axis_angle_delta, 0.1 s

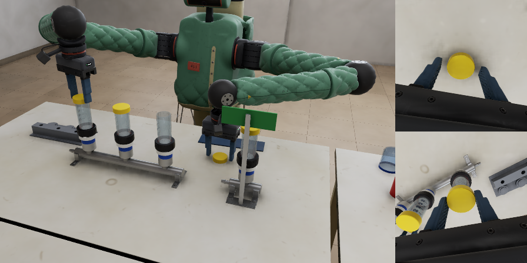R 904 -127 226, 0 -1 -100, -25 -97 1, 47. L 756 260 22, 0 0 -100, -8 -100 0, 68. Base. Camera 1670 494 612, -83 -28 -48, -33 95 1

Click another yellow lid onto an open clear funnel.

right position: -0.1 0.0 -1.0; rotation: 0.92 -0.20 -0.35 0.1; gripper: 3.6
left position: 0.0 0.0 -0.7; rotation: -0.33 -0.94 -0.04 0.1
base: 0.0 0.0 0.0
